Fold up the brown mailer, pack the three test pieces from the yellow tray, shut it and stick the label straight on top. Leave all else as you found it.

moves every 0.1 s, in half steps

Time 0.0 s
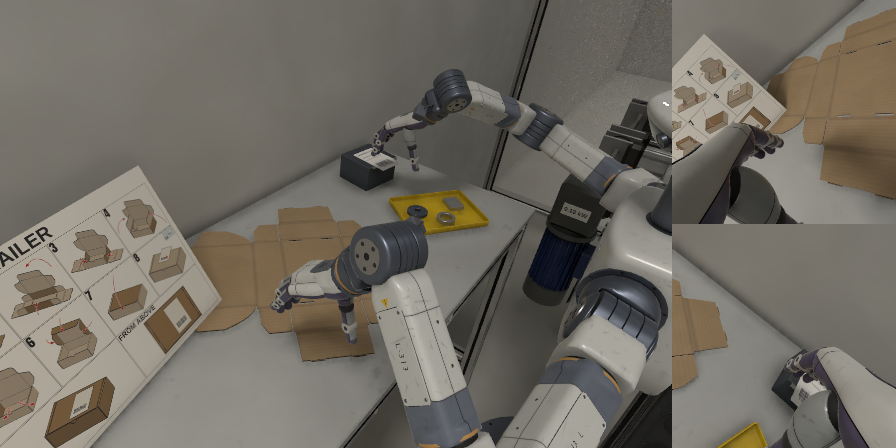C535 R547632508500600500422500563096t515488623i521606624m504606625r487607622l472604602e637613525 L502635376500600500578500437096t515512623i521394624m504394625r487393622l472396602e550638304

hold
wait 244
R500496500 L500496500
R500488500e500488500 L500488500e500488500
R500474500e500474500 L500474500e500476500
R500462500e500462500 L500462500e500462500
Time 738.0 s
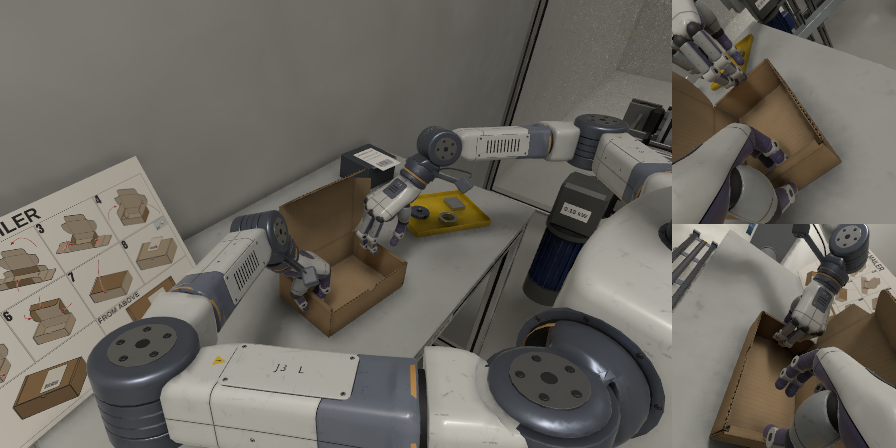C535 R533643435495600501411496454040t515520625i524574625m506574625r490540569l479539559e636592460 L497660408496600497426495433003t516461621i522442624m506443623r490457556l478458551e462597318

R467490430498558524500r500500498e509514498
R467492427496556525500r500500498e492554493
R466492425496556525500r500500498e476578491
R464492429496558525500r500500498
R460492427498562527500
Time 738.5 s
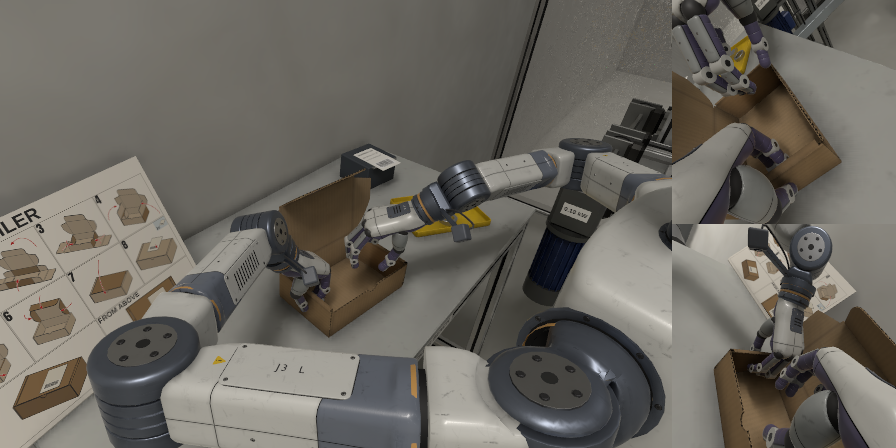C535 R524641416476597506403476501040t515520625i524574625m506574625r490541567l479539559e632604458 L497660408496600497426495433003t516461621i522442624m506443623r490457556l478458551e462597318

R461490425498564527500
R459490423498566527500
R469492439498552521500
R482498466500528510500
R494502492501510502500
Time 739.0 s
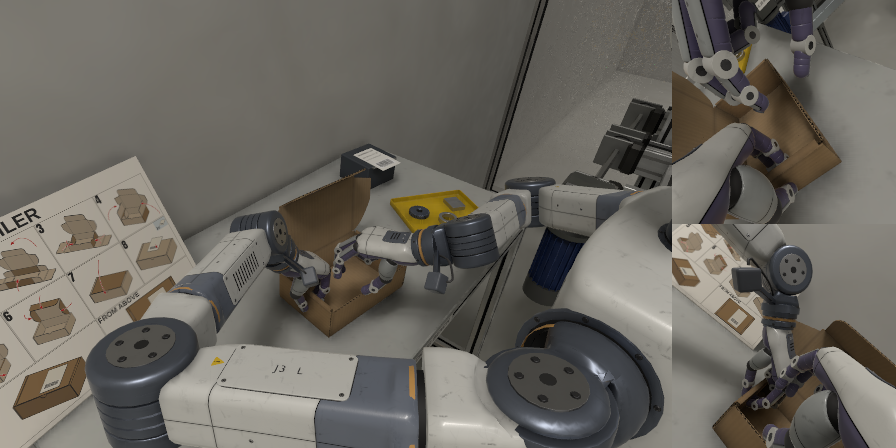C535 R517638403464592516416461538040t515520625i524574625m506574625r490541566l479539559e608622449 L497660408496600497426495433003t516461621i522442624m506442623r490457556l478458551e462597318

hold
hold
R498502504i500501500 Lt503469483i499514494m499513493r500500499
R498502504500500500500t515506500i501511501m500505501r500499501
Rt540525493i502532497m500522503r500500517l500499504
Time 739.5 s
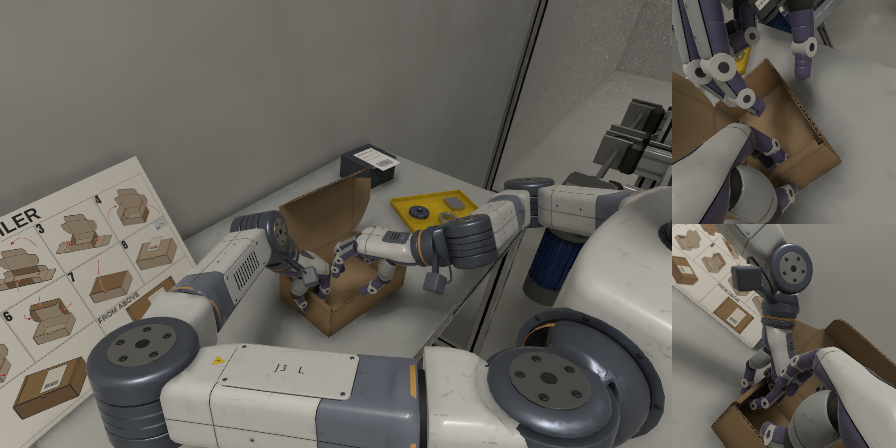C535 R517638403464592517417461539042t524523625i524581626m506577626r490540567l479539560e607622449 L497660408496600497426495432003t516461621i523442624m506443623r490457556l478458551e462597318

Rt551546478i502553483m500548498r497527548l496507529
Rt536561462i502550476m499561485r491579545l488542544
Rt502563455i501533479m498548480r493597514l478576524
Rt486542469i500516486r496575483l483570500
Rt489516488i500505495m499511491r501526487l494536489
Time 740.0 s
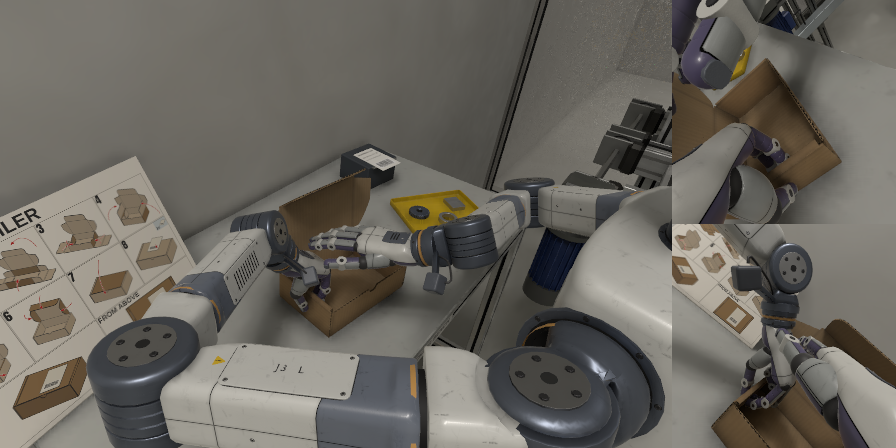C535 R517639403464592517417461539027t561602575i526640600m504645609r482638604l459612595e607622449 L497660408496600497426495432003t516461621i523443624m506443623r490457556l478458551e462597318

Rt496499502i496491509m500499501r501504497l499510493
Rt498485511i491461526m499464516r501480512l501496503
Rt488472514i491430527m500414505r504430511l507462512
Rt476460508i496422513m502408469r506408477l516429493
Rt468458495i499449501m503439450r506429451l516435467
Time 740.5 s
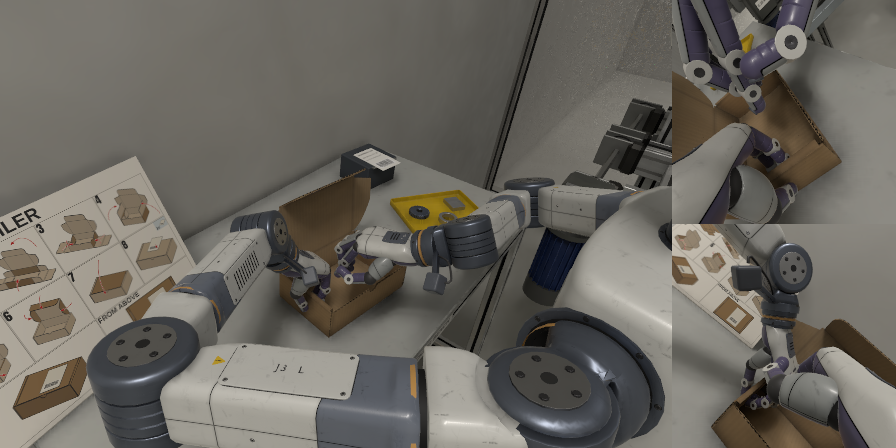C535 R517639403464592517417461539000t541568588i517563628m505552599r488552601l473558597e607622449 L497660408496600497426495432003t516461621i523443624m506443623r490457556l478458551e462597318

Rt477472493m502480463r503472454l505464460
Rt488485495i499495499l505492473
Rt496494498i500497499m500499496r500500494l504499493
R494502499t497496498i500495499l502500495
R475514496m500500499
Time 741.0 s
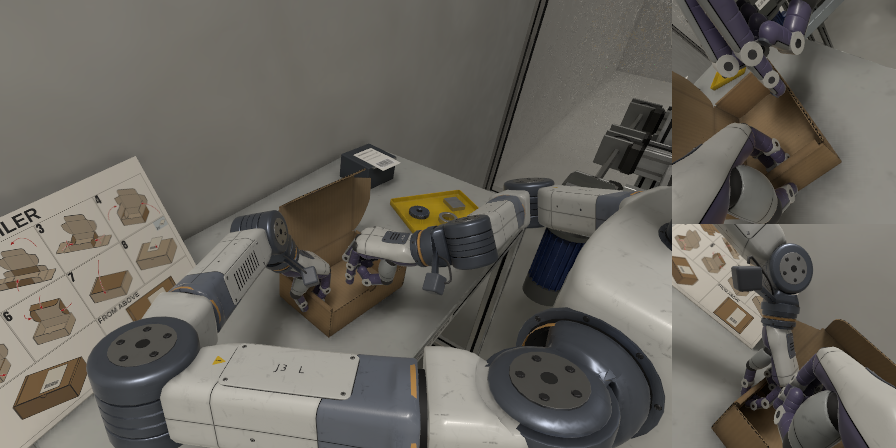C535 R516639403464592517417460539000t522545581i517550625m506543574r490540567l478538561e607622448 L497660408496600497426495432003t516461622i523443624m506443623r490457556l478458551e462597318

R452528493501500502500i501497499r500500499e469508486
R444536492i500499500
R450536493
R469532496
R487528500
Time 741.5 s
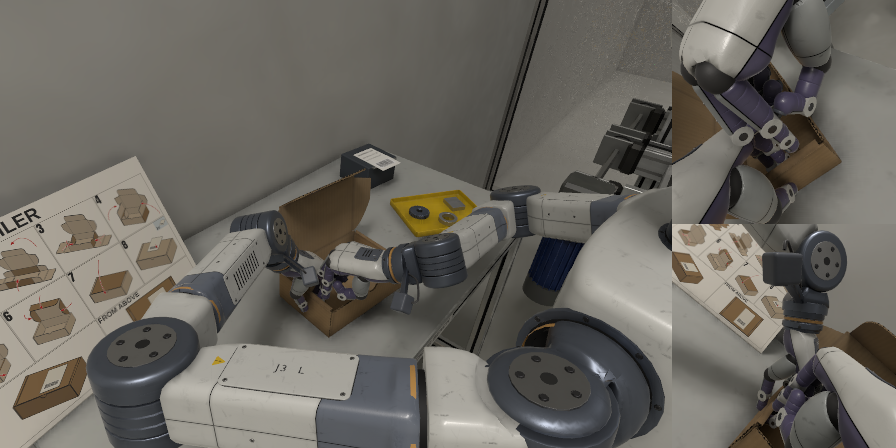C535 R506646401463591518417459538000t521544580i517548625m506543574r490540566l478538559e600625444 L497660408496600497427495432003t516461621i523442624m506443623r490457556l478458551e462597318

R495528504
R496530505
hold
R499512506
hold
Ri500499500m500501501r500501501
hold
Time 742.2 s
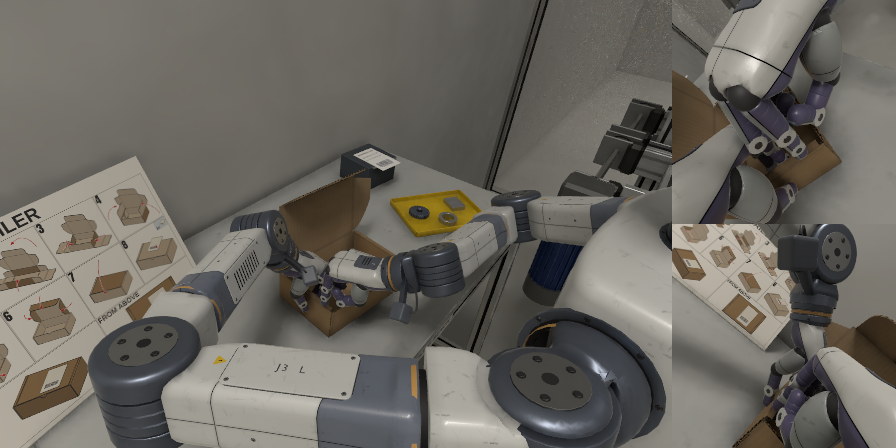C535 R506650400463591518417459538000t521544580i517549625m506544575r490540566l478538559e601628443 L497660408496600496427495432003t516461622i523443624m506443623r490457556l478458551e462597318

L498502501
R498508507 L498502501500500500500
Lt502469483
R499508506499500498500i500499500
L498502501500500500500
hold
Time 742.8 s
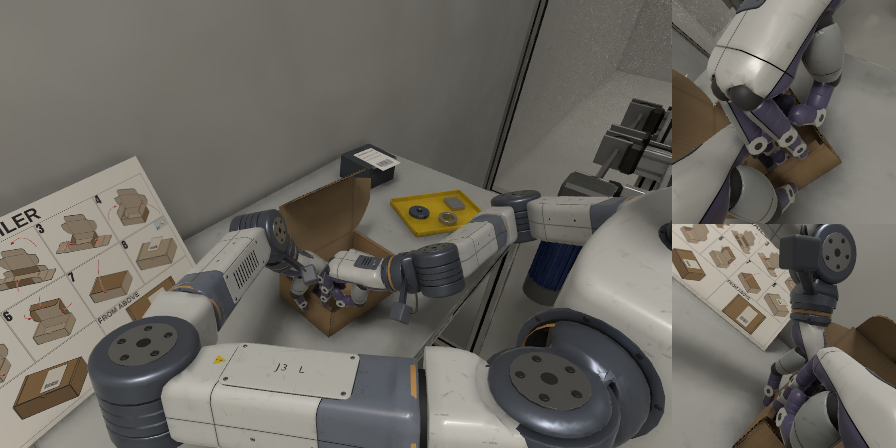C535 R506650401462591518417458538000t521544580i517548625m506544575r490540566l478538559e601628443 L497660408497600496427495432003t516461621i523442624m506442623r490457556l478458551e462597318

Rm500500499
hold
Lt501478490i498510496m500510495
Lt500493498i500503499m500503499
R499510506 Lt500499500i500501500m500501500
R499514506 Lt500499500i500501500
R499520506
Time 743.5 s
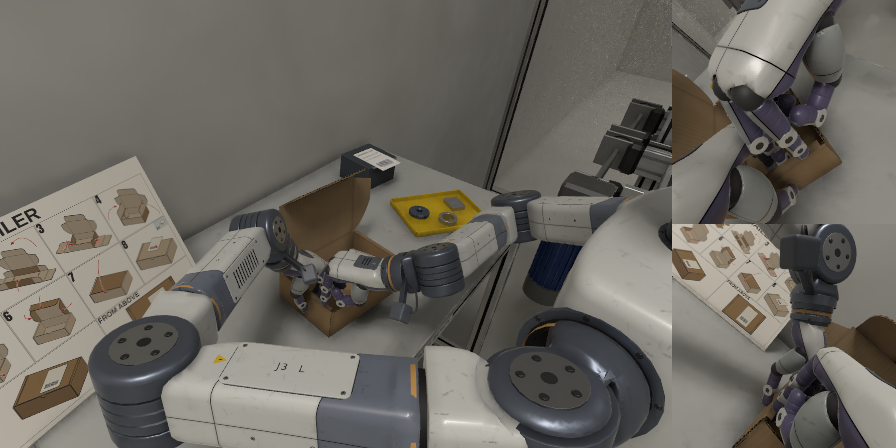C535 R506650401462591518417458538000t521544580i517548625m506544574r490540566l478538559e601628443 L497660408497600496427495432006t516463622i523441624m506441624r490457556l478458551e462597318

R499524506
R499530506 Lt500501501i500499501m500499501r500503510l501503509
R499534506r500500501 Lt500495499i500501500m500501500r500502508l501503507
R498538507 Lt501490497i499504499m500504499r500501503l501501503
R498538507i500498499 Lr500499498l501499498
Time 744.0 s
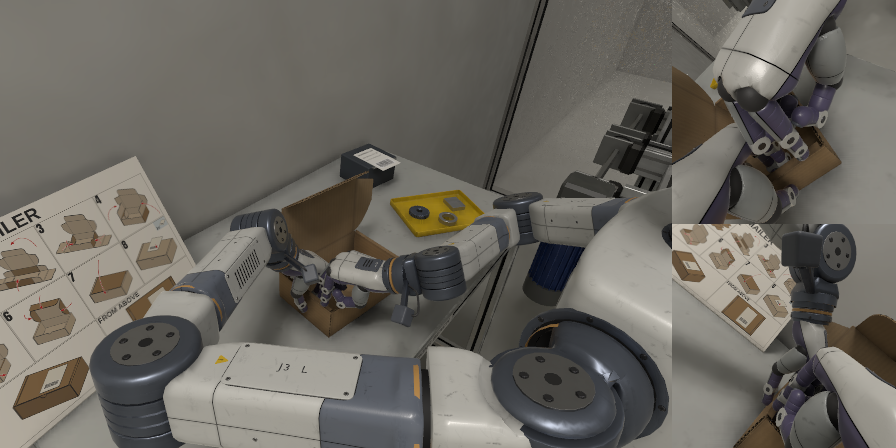C535 R506650400461590518418457537000t521544580i517549625m506544574r490540567l478538559e602629443 L497660408496600496427494432006t515462623i523441625m506441624r490459562l479461557e462597318

Lt501493498i500503499
Ri501497499 Lt501496499i500502499m500502499r500500497l500499498
Ri500499500 Lt501498500i500501500m500501500r499499497l500500498
Ri501496499r500500499 Lt501499500i500499500r499499498l500499498
Lt501499500m500499500r500499500
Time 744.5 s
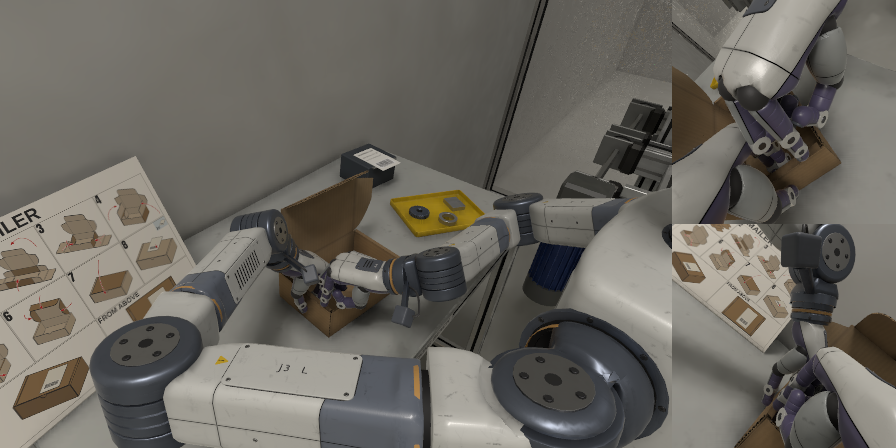C535 R506650400460590518418456537000t521544580i517549625m506544574r490540567l478538559e602629443 L497660408496600496427495432007t515463623i523441625m506441625r490458558l479459553e462597318

Lt501500500i500499500r500500502l500500501
R500520510497498492500i501496498 Lt500501500m500499500r500501503l500501502
R504496512496496491500 Lr500501504l501501503
R516474521496494491500i501495498r500500501e516468525 Lt500499500
R534456532498494494500i500494498e534458535 Lt500497500i500501500m500501500r500500501l501500500
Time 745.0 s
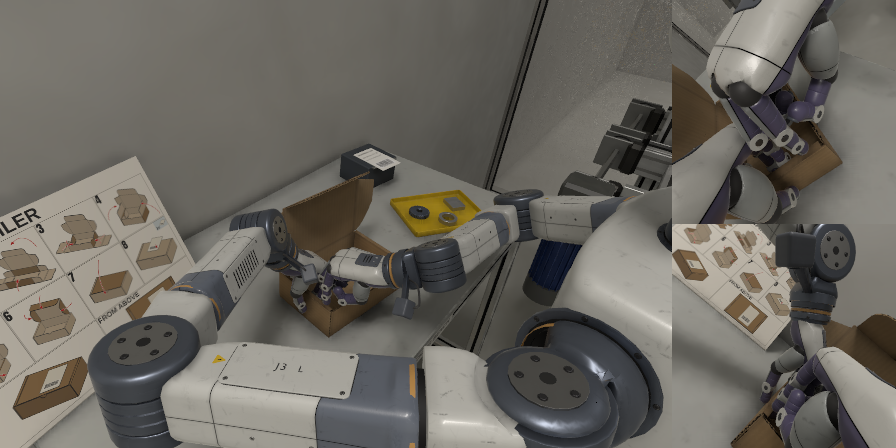C535 R507649402464592516416460536000t521544580i518546623m506544574r490540566l478538559e604627445 L497660409497600496427495432009t516464624i523440625m506440625r490459561l479460556e462597318

R561448547i500498500m500500501e567458542 Lt500495499i500502500m500502500r500499499l500500499
R583458560i500501501e601460544 Lt500496499r500499498l500499498
R596466570i499503501e626456540 Lt500498500
R598468574 Lt500499500
R575474556 Lm500501500r500501501l500501501
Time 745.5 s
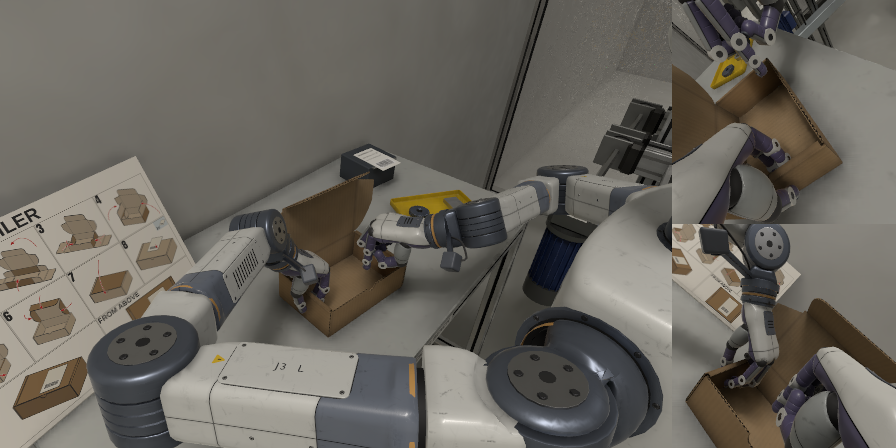C535 R527638417464592515415461535000t521544580i517547624m506544575r490540566l478538559e629616455 L497660409497600496427495432008t515464624i523441625m506441625r490458559l479459554e462597318

R538488527 Lt500499500i500499500r500501502
R508498507 Lt500500499m500499500r500501503l501501502
Ll501500502
Lr500500502
Lr500500502l500500502
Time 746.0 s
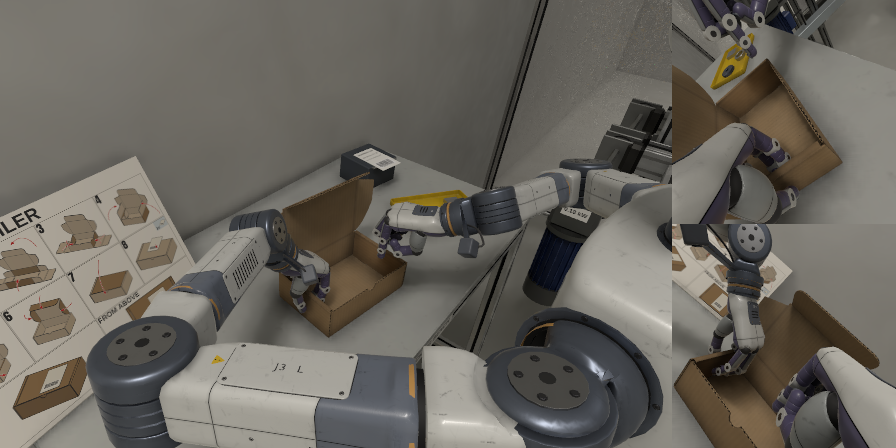C535 R532637420464592515415461535000t521544580i517547624m506544575r490540566l478538559e636613455 L497660408496600496427495432009t515464623i523440625m506440625r490459562l479460556e462597318

Li500501500m500501500
R500500500 Lt500497500i500502500m500502500l500501500
R502500499 Lt500496499i500503499m500503499r500500499l500500498
Li500502499m500502499
R500500500 Lt500498500i500501500
Lt500499500m499500500
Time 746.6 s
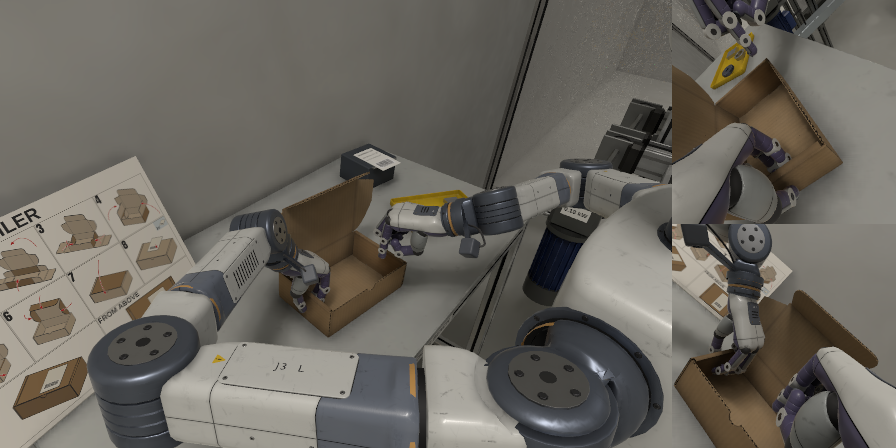C535 R532636420464592515415461535000t521544580i517547624m506544575r490540566l478538559e636613455 L497660408496600496427495432008t515464624i524441625m506441625r490459561l478460556e462597318

Li500499500r500500501
Ri500501501 Lt500499500l501500501
Rt499500510i499511503m500500505 Lr500500502
Rt498490531i500528504m499506524 Lm501500500
Rt495464543i501546502m499530544
Rt495447531i506545498m500553542 Li500501500
